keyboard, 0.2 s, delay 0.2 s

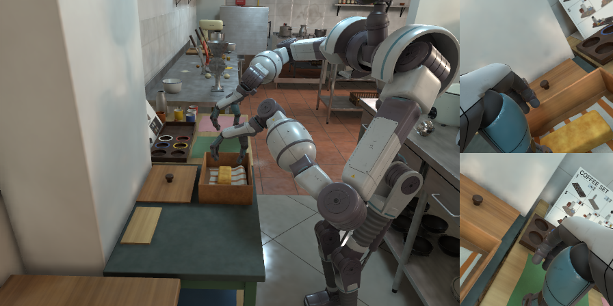R -6 552 1463, 1 100 0, -100 1 1, 52, tips 21 22 153, 30 94 154, 6 94 154. L 5 583 1200, -19 98 0, 98 19 -1, 70, tips 21 -13 154, 30 -103 155, 6 -103 155. Camera 727, 1 43 90, 100 -2 0

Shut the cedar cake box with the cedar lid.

R> a29 f2 s19 L> d11 r6 s48 l3
